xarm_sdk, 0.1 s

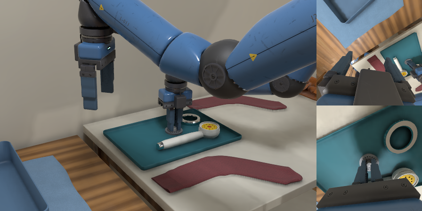R 500 -370 25, 0 0 -100, -83 -56 0, 14. L 617 -35 242, 0 0 -100, 0 -100 0, 94. Base. Camera 330 703 547, 19 -90 -39, -98 -21 2
right.set_servo_cartesian([500.4, -370.3, 24.7, 179.9, 0.1, -55.9])
right.set_gripper_position(127)
left.set_servo_cartesian([616.5, -34.6, 242.1, -180.0, 0.0, 0.0])
left.set_gripper_position(850)
base.move(0.0, 0.0, 0.0)

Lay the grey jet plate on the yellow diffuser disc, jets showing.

right.set_servo_cartesian([499.7, -370.8, 27.4, 180.1, 0.1, -55.8])
right.set_gripper_position(0)
left.set_servo_cartesian([616.6, -34.5, 242.1, -180.0, 0.0, 0.0])
